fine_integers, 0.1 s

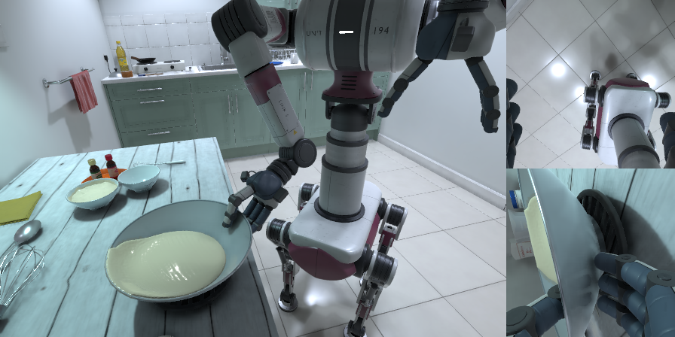R 594 -98 834, 85 -28 -45, -43 14 -89, 10, tips 0 -13 144, 23 13 146, 0 15 147, -23 13 147. L 426 223 1074, 0 0 -100, 0 -100 0, 126, tips 0 76 145, 23 -74 147, 0 -74 147, -23 -74 147. Camera 959 205 1210, -74 -49 -45, -53 85 -5
59371,-9785,83364,-13224,18301,-11223,980,0,-1266,14379,2303,1261,14629,0,1484,14715,-2303,1254,14665,42629,22281,107392,31414,24,7,12610,0,7574,14486,2303,-7407,14654,0,-7407,14654,-2303,-7407,14654

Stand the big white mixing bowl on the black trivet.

59334,-9758,83367,-13222,18291,-11220,4185,0,-3566,14379,2303,3061,14629,0,3084,14615,-2303,3054,14665,42640,22273,107450,31413,24,18,12610,0,7575,14486,2303,-7407,14654,0,-7406,14654,-2303,-7406,14654
